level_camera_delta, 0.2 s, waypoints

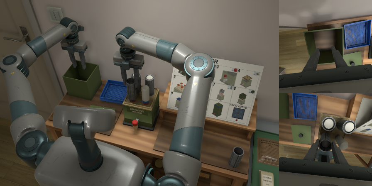R -78 897 924, 1 100 -1, 95 -1 -31, 45. L -378 977 1161, 0 100 0, 96 0 -29, 46. Base. Camera 1175, -3 72 69, 100 4 0

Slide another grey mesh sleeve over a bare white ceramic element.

R500524500500500500497 L500500500 B500500500
